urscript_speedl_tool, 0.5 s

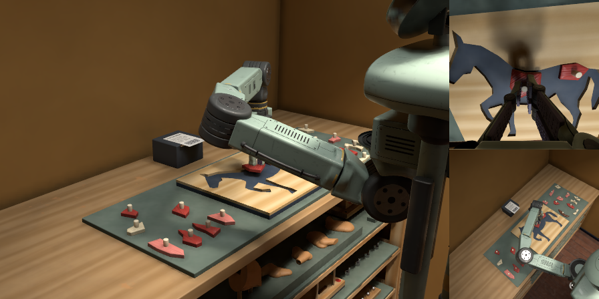R 84 548 1427, 0 100 0, 71 0 71, 9. Base. Camera 617, 0 34 94, 100 0 0

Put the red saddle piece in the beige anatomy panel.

speedl(in_tool([0.002, 0.002, 0.031, 0.00, 0.00, 0.00]), a=5)
rq_move(255)
set_base([0.000, 0.000, 0.000])
